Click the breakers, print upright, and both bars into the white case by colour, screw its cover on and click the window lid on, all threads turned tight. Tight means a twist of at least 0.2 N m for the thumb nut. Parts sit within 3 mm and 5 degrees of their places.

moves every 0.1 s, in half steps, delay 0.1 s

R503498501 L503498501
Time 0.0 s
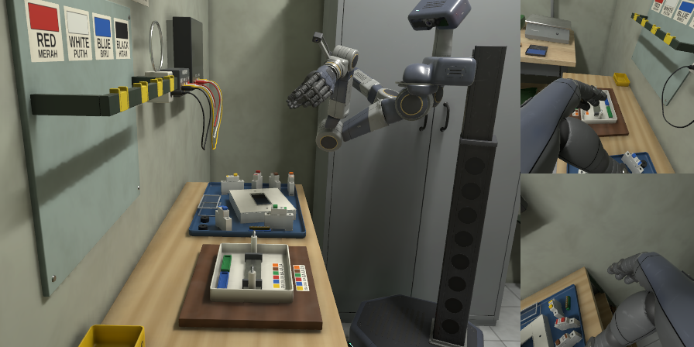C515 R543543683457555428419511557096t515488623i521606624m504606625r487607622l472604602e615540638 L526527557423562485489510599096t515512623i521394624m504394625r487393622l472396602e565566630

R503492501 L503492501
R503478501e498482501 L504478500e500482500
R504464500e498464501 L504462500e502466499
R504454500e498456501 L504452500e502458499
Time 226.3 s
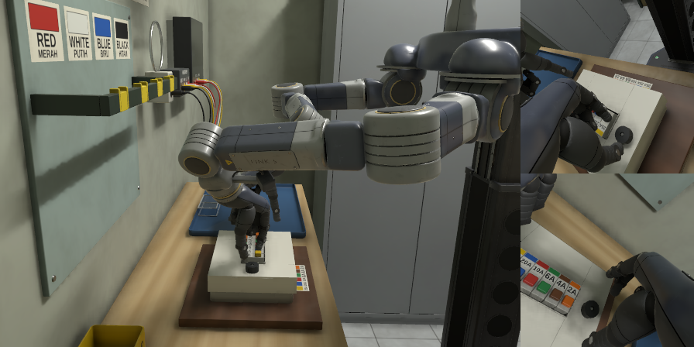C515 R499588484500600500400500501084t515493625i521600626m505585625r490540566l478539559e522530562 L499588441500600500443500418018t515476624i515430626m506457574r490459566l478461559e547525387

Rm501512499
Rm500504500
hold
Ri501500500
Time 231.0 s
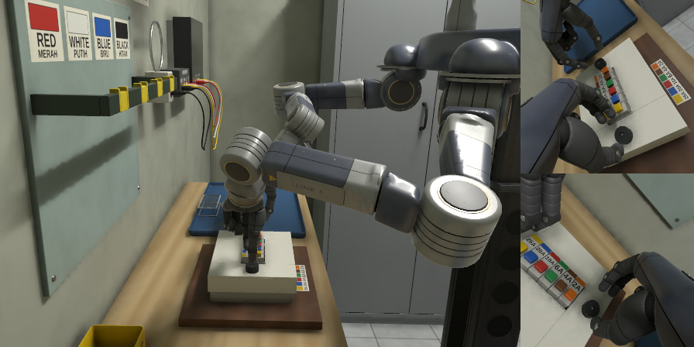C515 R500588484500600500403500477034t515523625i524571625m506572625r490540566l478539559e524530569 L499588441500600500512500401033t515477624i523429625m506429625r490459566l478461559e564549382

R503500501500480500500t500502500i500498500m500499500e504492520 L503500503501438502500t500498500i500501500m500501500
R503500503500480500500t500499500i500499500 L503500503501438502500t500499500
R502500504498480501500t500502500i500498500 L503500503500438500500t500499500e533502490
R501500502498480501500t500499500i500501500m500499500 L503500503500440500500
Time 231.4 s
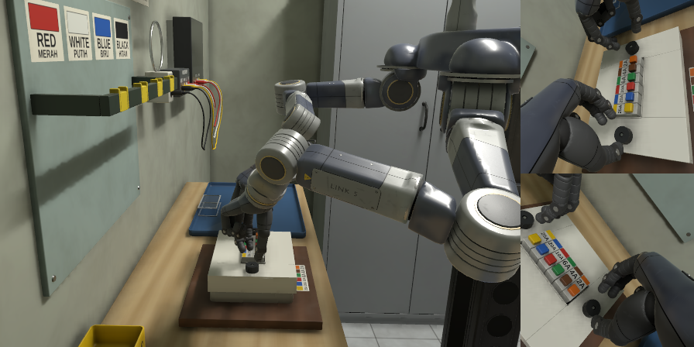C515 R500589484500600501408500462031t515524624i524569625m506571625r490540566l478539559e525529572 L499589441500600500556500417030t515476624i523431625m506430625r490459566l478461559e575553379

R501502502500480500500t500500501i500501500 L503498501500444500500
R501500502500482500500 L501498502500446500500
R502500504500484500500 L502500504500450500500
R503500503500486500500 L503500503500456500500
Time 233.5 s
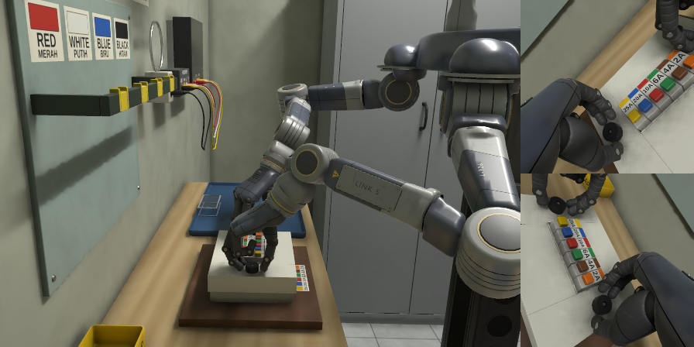C515 R500596484500600500420500440029t515525624i524569626m506569625r490540566l478539559e528533578 L499596441500600500597500477028t515475625i523431625m506431625r490459566l478461559e580560381

Rt500504500i500494500m500495500 Lt500495500i500505500
R503498501t500500499i500499500 L502500499500502500500t500499500
R503500501500502500500t501512496i499494498m500493497r500500499l501500499 Lt501486496i499506498m499507497r500500499l500500499
R503500501t503525491i498488496m500487494r500500497l501500497 L503498501500502500500t503474490i498513495m499512494r500500497l501500497
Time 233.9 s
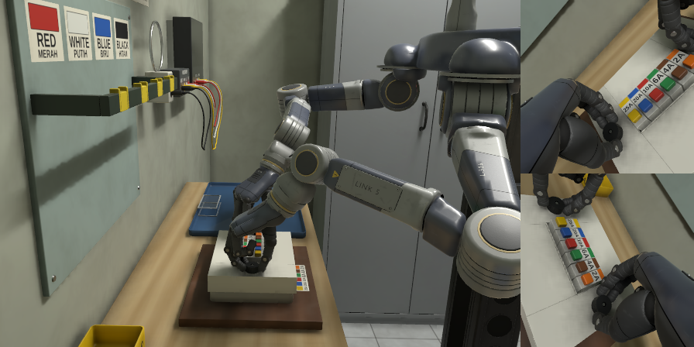C515 R500596484500600500420500441021t515529624i524564626m506564626r490540566l478539559e528533578 L499596441500600500597500477020t515472625i524437626m506437625r490459566l478461559e580560381

R503498501500502500500t504533486i497484494m499483492 L503498501t504468486i497517493m499516492
R503498501500504500500t502525491i498489496m499487494r500500497l501500497 L503498501499504503500t503472489i498515495m500514494r500500497l501499497
R503498501500508500500t502521492m500489495r500500497l501501498 L503498501499508503500t504471488i497515494m500515493r500500497l501499497
R501498502500518500500l501501498e495500489 L500498500500518500500t504470487i497516494
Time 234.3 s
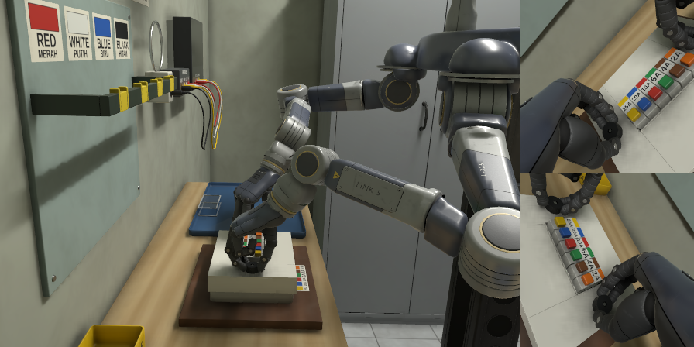C515 R500596484500600500418500443016t515531624i523563625m505562625r490540562l479539556e528533578 L499596441500600500597500474016t515469624i524439625m506438625r490460562l479460556e581560381

R501498502500528500500r500500497l500500498 L501498502500528500500t503477491i497512495m499512495r500500497l500500498
R503498501500530500500 L503498501500530500500t501481493i498510496m499509496l500500498
R503498501500530500500i498491497r500501497l500500498 L503498501500530500500t499482494m499508497r500499497l500500498e497476488
R503498501500530500500 L501498502500530500500l500499498
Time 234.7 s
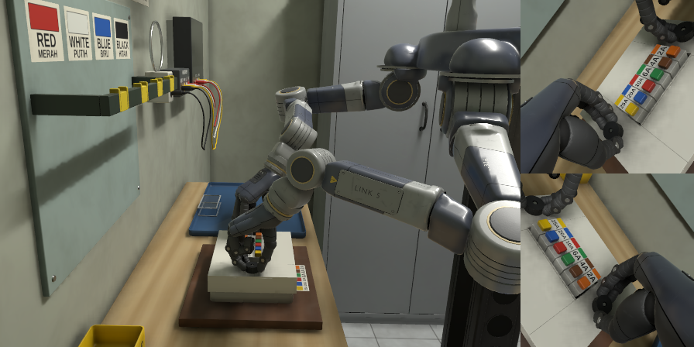C515 R500596484500600500408500460017t515531624i524562625m507563625r490540559l479539554e526535574 L499596441500600500589500455016t518469624i523437625m506439625r490460559l479460553e581557379

R503498501500530500500 L503498503500530500500t498478492i499514496m499510496r500499498
R503498501501528502500m499488495r499501498l500501499 L503498503500528500500t497474490i498516495m500511495
R503498501500526500500e493502475 L503498503500528500500t497470487i498518493m500512494r499499499l500499499
R503498501500526500500 L503498503500526500500t496471487
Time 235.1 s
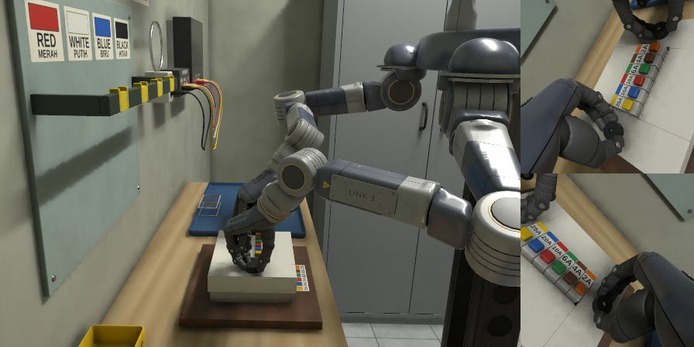C515 R500596484500600500402500482017t514531623i523562625m506563625r490541557l479540552e525537568 L499596441500600500578500437015t520469624i524438625m506440624r490459557l479459551e580553378

R503498501500524500500r500501499l500501499 L503498503500526500500i497517493r499499499
R501498502500522500500 L503498503500524500500t495472488r500499499
R502498504500522500500 L503498503500524500500
R503498503500522500500t504523492i499490497r500501500 L503498503500524500500t493473489i498517494m500511495
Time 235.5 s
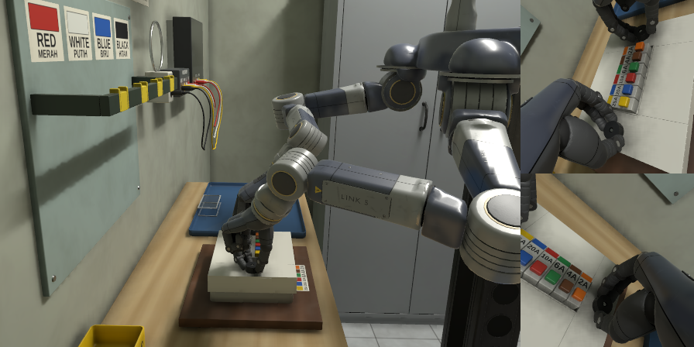C515 R500596484500600500400500500017t514531623i523562625m506563625r490542556l478542551e524538563 L499596441500600500565500424015t520469624i523437625m506440624r490457556l478458551e579552377

R503498501500520500500t503522493 L503498503500522500500
R503498501500520500500t503521493e497498477 L503498503500520500500t492474489
R503498503501518502500 L503496503499520498500t491475490m500510495
R503498501501516502500 L503498503499518498500
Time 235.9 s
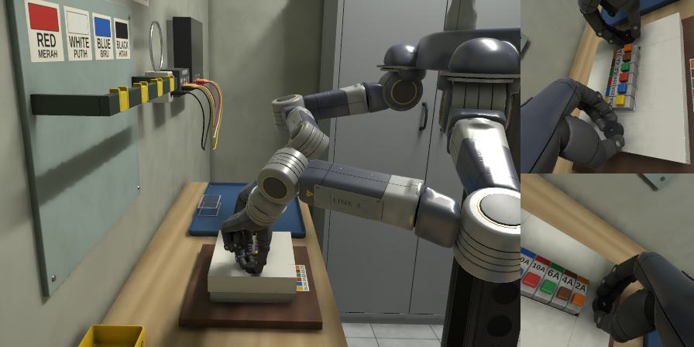C515 R500596484500600500401500516017t514531624i524562625m506563625r490543556l478542551e523539559 L499596441500600500552501415015t520469624i523437625m505440625r490457556l478458551e577552378

R503498501500516500500 L503498503500518500500t490476490i498516494e485492500
R503498503500514500500 L503498503500516500500t489476490m501509496
R503498503500514500500 L503498503500514500500t488476490
R503498501500512500500 L503498503500514500500t488475490
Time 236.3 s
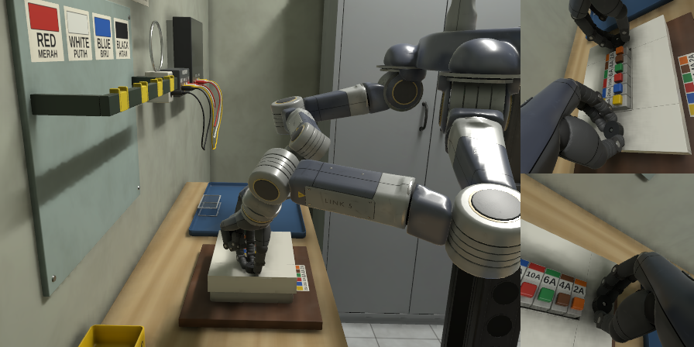C515 R500596484500600500404500527017t514531624i524562625m506563625r490543556l478542551e523540555 L498596441500600500542500409015t520469624i523437625m505440624r490457556l478458551e574551378

R503498501500510500500t504521493i498491497 L505498502500514500500t488475489i498517494
R503498501500510500500 L505498502499512498500
R503498503500508500500 L505498502499510498500t487475489
R503498503500506500500 L505498502498508501500
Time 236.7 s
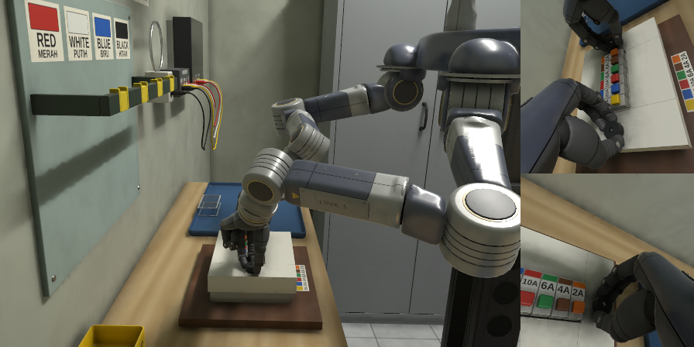C515 R500596484500600500406500535017t514531624i524562625m506563625r490543556l478542551e523541552 L498596441500600501534500406015t520469624i523437625m505440625r490457556l478458551e573551379

L505498502498506501500
hold
hold
R503498501500512500500
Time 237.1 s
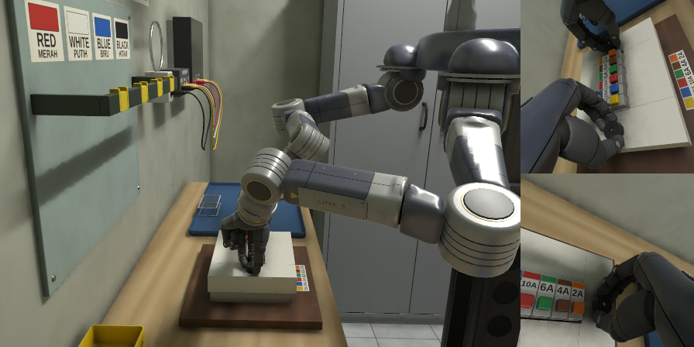C515 R500596484500600500407500537017t515531624i524563625m506563625r490543556l478542551e523541552 L498596441499600500532500405015t520469624i523437625m505440625r490457556l478458551e572551379

R503498501500522500500
R503498501500524500500e499498478
R503498501498524501500
R503498501498522501500
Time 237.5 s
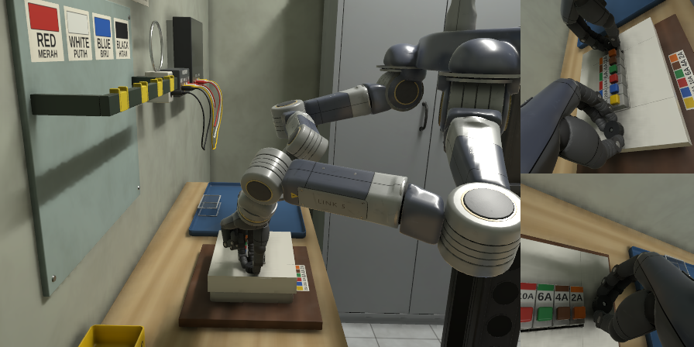C515 R500596484500600500414500551017t515531624i524563625m506563625r490543556l478542551e523541548 L498596441499600500532500405015t520469624i523437625m505440625r490457556l478458551e572551379

R503498501500520500500
R503498501500520500500
R503498503500518500500
R503498501500514500500e500496485
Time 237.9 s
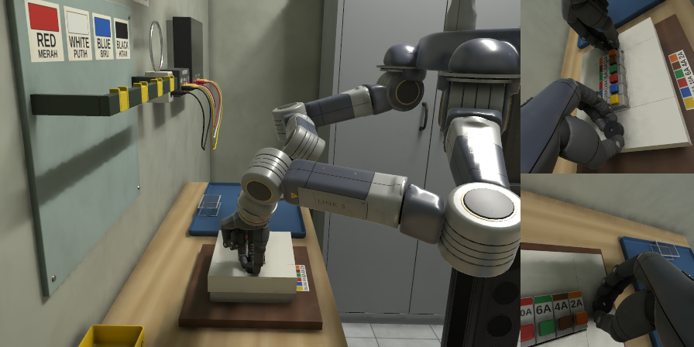C515 R500596484500600500423500564017t515531624i523563625m506563625r490543556l478542551e524543544 L498596441499600500532500405015t520469624i523437625m505440625r490457556l478458551e572551379

R503498501500514500500e497486488
R503498503500512500500t504520493
R503498501500510500500e498488490
R503498501500508500500t504522492i499490497e497484493
